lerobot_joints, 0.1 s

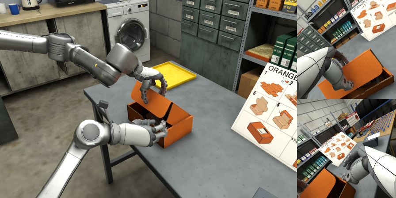R joints 7 25 -22 118 -24 -57 127, 652 -259 161, 81 47 -35, 51 -86 0, 20, tips 16 32 134, 25 69 135, 7 69 136, -11 43 71. L joints 74 10 -69 78 31 -91 90, 724 -111 163, 8 1 -100, -98 -19 -8, 61, tips 12 -12 134, 25 -89 135, 7 -89 135, -11 -44 68. Torso joints 726. Base. Camera 352 -799 667, 38 75 -55, 89 -46 -3
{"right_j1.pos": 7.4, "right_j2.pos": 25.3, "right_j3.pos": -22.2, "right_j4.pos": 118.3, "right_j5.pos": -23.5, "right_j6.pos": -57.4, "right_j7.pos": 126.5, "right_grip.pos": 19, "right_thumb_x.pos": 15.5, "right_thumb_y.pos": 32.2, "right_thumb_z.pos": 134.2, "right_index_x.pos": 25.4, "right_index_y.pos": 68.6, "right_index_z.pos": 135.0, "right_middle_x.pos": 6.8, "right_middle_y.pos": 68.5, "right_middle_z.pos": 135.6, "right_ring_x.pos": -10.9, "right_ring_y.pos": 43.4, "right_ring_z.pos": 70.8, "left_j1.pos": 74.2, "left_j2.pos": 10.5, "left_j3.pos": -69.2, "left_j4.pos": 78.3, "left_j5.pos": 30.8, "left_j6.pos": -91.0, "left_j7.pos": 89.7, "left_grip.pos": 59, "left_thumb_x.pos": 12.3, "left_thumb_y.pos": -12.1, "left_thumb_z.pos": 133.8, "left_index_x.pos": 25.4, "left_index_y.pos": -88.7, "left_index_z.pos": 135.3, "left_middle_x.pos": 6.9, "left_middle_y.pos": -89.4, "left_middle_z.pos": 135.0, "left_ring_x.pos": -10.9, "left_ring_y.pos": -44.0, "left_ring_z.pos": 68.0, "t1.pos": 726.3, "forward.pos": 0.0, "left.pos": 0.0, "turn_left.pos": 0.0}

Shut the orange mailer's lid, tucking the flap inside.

{"right_j1.pos": 7.4, "right_j2.pos": 25.3, "right_j3.pos": -22.2, "right_j4.pos": 118.2, "right_j5.pos": -23.5, "right_j6.pos": -57.4, "right_j7.pos": 126.5, "right_grip.pos": 19, "right_thumb_x.pos": 15.3, "right_thumb_y.pos": 31.9, "right_thumb_z.pos": 134.1, "right_index_x.pos": 25.4, "right_index_y.pos": 68.5, "right_index_z.pos": 135.0, "right_middle_x.pos": 6.8, "right_middle_y.pos": 68.7, "right_middle_z.pos": 135.6, "right_ring_x.pos": -10.9, "right_ring_y.pos": 43.1, "right_ring_z.pos": 70.7, "left_j1.pos": 73.3, "left_j2.pos": 10.5, "left_j3.pos": -71.0, "left_j4.pos": 78.7, "left_j5.pos": 27.4, "left_j6.pos": -90.2, "left_j7.pos": 91.3, "left_grip.pos": 42, "left_thumb_x.pos": 11.3, "left_thumb_y.pos": -20.1, "left_thumb_z.pos": 133.8, "left_index_x.pos": 25.5, "left_index_y.pos": -84.8, "left_index_z.pos": 135.3, "left_middle_x.pos": 6.7, "left_middle_y.pos": -87.0, "left_middle_z.pos": 135.1, "left_ring_x.pos": -10.9, "left_ring_y.pos": -43.9, "left_ring_z.pos": 68.1, "t1.pos": 726.1, "forward.pos": 0.1, "left.pos": 0.0, "turn_left.pos": 0.0}
